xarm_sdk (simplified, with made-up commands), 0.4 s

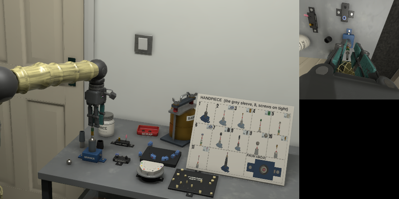R 641 -226 187, 0 -1 -100, -57 -82 1, 23. Base. Camera 562 -1902 896, 17 93 -34, 99 -16 5
arm.set_servo_cartesian([640.6, -226.3, 187.4, 179.6, -0.1, -35.1])
arm.set_gripper_position(178)
base.move(0.0, 0.0, 0.0)

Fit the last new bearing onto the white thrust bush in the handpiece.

arm.set_servo_cartesian([657.6, -229.9, 227.7, 179.6, -0.1, -35.1])
base.move(0.1, 0.0, 0.0)
